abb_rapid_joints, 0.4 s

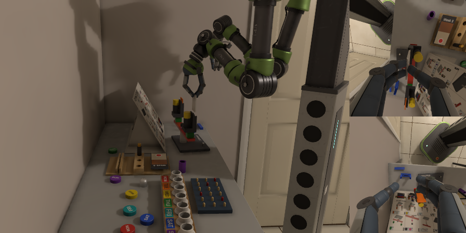R joints -7 4 127 -29 -100 -146, 483 -222 367, 0 0 -100, -77 64 0, 35, tips 0 -27 145, 12 25 146, -12 26 147. L joints -26 -9 128 -35 -103 -121, 387 131 290, -5 -6 -100, 69 72 -8, 0, tips 0 7 145, 12 -9 146, -12 -8 147. Torso joints 803. Base. Camera -334 1276 578, 56 -78 -28, -81 -59 2
T_ROB_R: MoveAbsJ [-7.3,4.5,126.7,-28.6,-100.1,-146.0], vmax, fine, tool0;
T_ROB_R: g_MoveTo 35.3;
T_ROB_R: Set_thumb [0.0,-26.7,145.3];
T_ROB_R: Set_index [11.5,25.5,146.4];
T_ROB_R: Set_middle [-11.5,26.0,146.9];
T_ROB_L: MoveAbsJ [-25.5,-9.1,127.6,-34.6,-103.3,-120.7], vmax, fine, tool0;
T_ROB_L: g_MoveTo 0.0;
T_ROB_L: Set_thumb [0.0,6.8,145.0];
T_ROB_L: Set_index [11.5,-9.1,146.3];
T_ROB_L: Set_middle [-11.5,-8.4,146.7];
Set_torso [802.8];
Set_base [0.0,0.0,0.0];

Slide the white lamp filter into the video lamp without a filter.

T_ROB_R: g_MoveTo 35.1;
T_ROB_R: Set_thumb [0.0,-26.6,145.1];
T_ROB_R: Set_index [11.5,24.9,146.3];
T_ROB_R: Set_middle [-11.5,25.7,146.5];
T_ROB_L: MoveAbsJ [-25.6,-9.7,126.3,-34.5,-101.5,-119.6], vmax, fine, tool0;
T_ROB_L: g_MoveTo 0.6;
T_ROB_L: Set_thumb [0.0,-12.7,134.6];
T_ROB_L: Set_index [11.5,7.8,138.3];
T_ROB_L: Set_middle [-11.5,9.3,138.0];
